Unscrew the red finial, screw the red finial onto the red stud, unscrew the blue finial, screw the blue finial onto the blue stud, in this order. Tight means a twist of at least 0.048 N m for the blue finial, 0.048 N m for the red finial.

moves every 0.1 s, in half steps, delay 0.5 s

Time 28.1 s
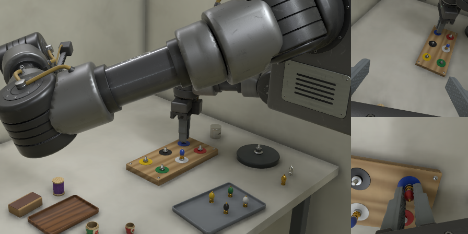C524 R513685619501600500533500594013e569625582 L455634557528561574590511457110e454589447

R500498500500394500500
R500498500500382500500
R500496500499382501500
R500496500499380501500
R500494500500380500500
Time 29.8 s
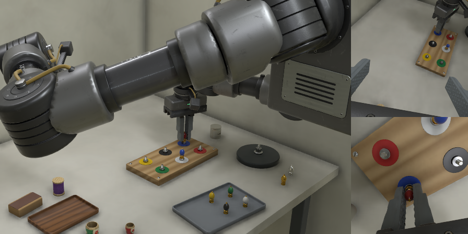C524 R513685619500600500418500443012e581634582 L455634558528561574590511457110e454589447

R500494500500382500500
R500494500500380500500
R500494500500380500500
R500494500501382501500
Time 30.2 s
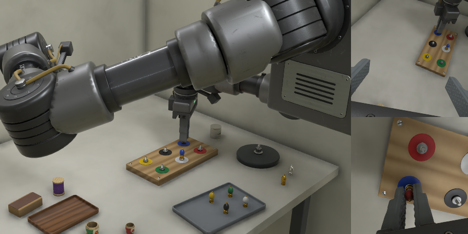C524 R513685619500600499487499401012e581633582 L455634558528561574590511457110e454589447

R500494500501382501500
R500494500501382501500
R500494500500380500500
R500494500500380500500
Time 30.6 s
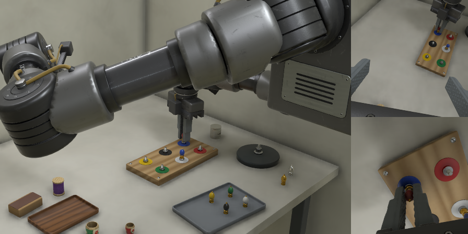C524 R513685619500600499565499424012e579632584 L455634558528561574590511457110e454589447

R500494500500382500500e491486516
R500494500501408501500
R500494500501450501500e500502497
hold
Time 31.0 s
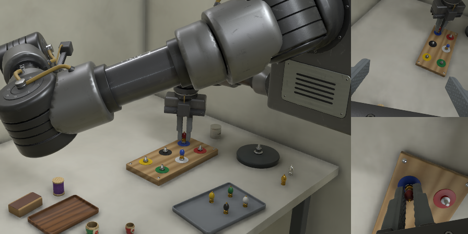C524 R513684619500600499600500508012e575627589 L455634558528561574590511457110e454589447

hold
hold
R500494500500500500510
R500494500500500500509
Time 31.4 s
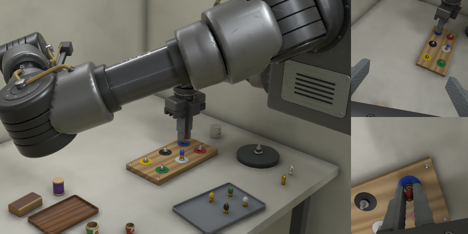C524 R513684619500600500570500571012e574625592 L455634558528561574590511457110e454589447

hold
hold
hold
hold
R501502499500526500500
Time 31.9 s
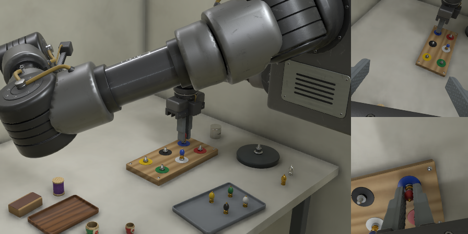C524 R513684619500600500568500573012e575625592 L455634558528561574590511457110e454589447

R501502499500570500500
R501502499500604500500
R501500499500618500500
R500500500500620500500
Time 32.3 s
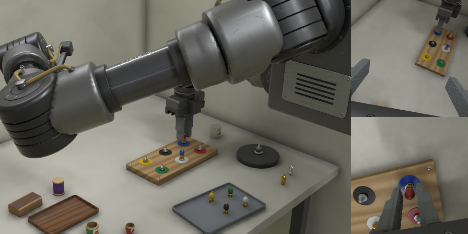C524 R513684619500600500568500573021e574625592 L455634557528561574590511457110e454589447

R500500500500618500500
R500502500500618500500
R500500500501620499500
R500500500501620499500
